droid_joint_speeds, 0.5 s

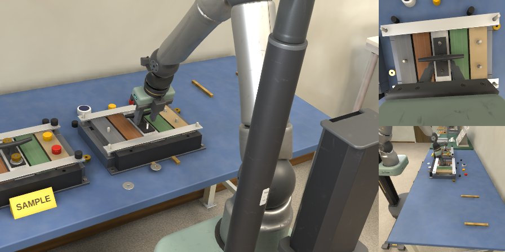R joints 11 23 12 121 -14 18 12, 542 -10 863, 34 0 -94, -1 -100 0, 42. Torso joints 452. Base. Camera -492 622 1592, 68 -52 -52, -55 -83 11

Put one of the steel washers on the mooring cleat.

[0.07, -0.27, 0.16, 0.16, 0.20, 0.50, -0.08, 0.62, 0.000, 0.000, 0.000, 0.000]
